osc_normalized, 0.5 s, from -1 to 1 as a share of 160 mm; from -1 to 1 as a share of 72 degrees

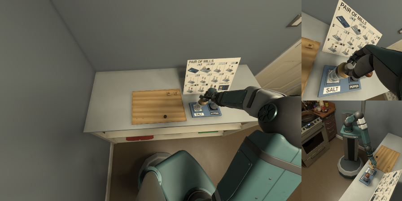R 494 392 184, -3 6 -100, 81 58 1, 19, tips 14 29 125, 23 62 125, 6 63 125. Base. Head 62 62. Camera -30 230 885, 22 42 -88, 88 -47 0

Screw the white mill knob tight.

[0.000, -0.017, -0.001, 0.308, 0.108, -0.356, 0.91, 0.000, 0.000, 0.000, 0.000, 0.000, 0.000, 0.000, 0.000, 0.000, 0.000, 0.000, 0.000, 0.000, 0.000]
